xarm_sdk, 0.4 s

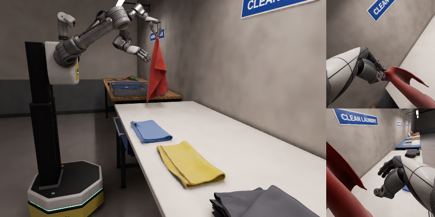R 610 -165 1218, 73 5 -68, 21 -97 15, 45, tips 14 20 134, 25 81 135, 6 81 135, -11 81 132. L 720 -74 1404, 26 0 -96, -87 42 -24, 0, tips 17 -41 134, 25 -56 136, 5 -53 136, -11 -51 131. Base. Camera 234 -1609 1227, 33 91 -24, 94 -33 3
right.set_servo_cartesian([609.7, -165.1, 1218.1, 167.6, -46.2, 21.2])
right.set_gripper_position(366)
right.move_thumb(13.6, 20.3, 134.2)
right.move_index(24.8, 81.1, 135.4)
right.move_middle(6.4, 81.4, 135.2)
right.move_ring(-11.3, 81.4, 131.6)
left.set_servo_cartesian([720.1, -73.8, 1403.5, -166.1, 6.5, -114.1])
left.set_gripper_position(0)
left.move_thumb(17.0, -41.1, 134.3)
left.move_index(24.9, -56.4, 136.4)
left.move_middle(4.6, -53.3, 136.4)
left.move_ring(-11.2, -51.1, 131.4)
base.move(0.0, 0.0, 0.0)

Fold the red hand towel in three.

right.set_servo_cartesian([629.6, -139.8, 1232.1, 178.3, -54.1, 3.4])
right.set_gripper_position(365)
right.move_thumb(13.6, 20.2, 134.2)
right.move_index(24.8, 80.7, 135.4)
left.set_servo_cartesian([720.1, -73.1, 1403.3, -166.1, 6.5, -114.2])
left.move_thumb(20.0, -71.1, 120.3)
left.move_index(20.6, -36.8, 127.9)
left.move_middle(5.5, -42.6, 130.4)
left.move_ring(-11.3, -51.8, 131.4)
